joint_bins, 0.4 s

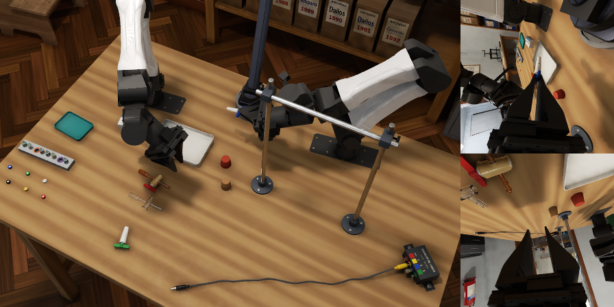R joints 23 -6 122 38 52 -47, 315 -106 872, 7 69 -72, -98 17 6, 27. L joints 62 -42 163 -5 74 80, 112 8 901, 15 -90 -41, -3 41 -91, 8. Camera 995 286 2013, -54 -19 -82, -33 94 0

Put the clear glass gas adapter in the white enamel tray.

108 188 77 138 134 95 92 128 128 128 128 128 128 0
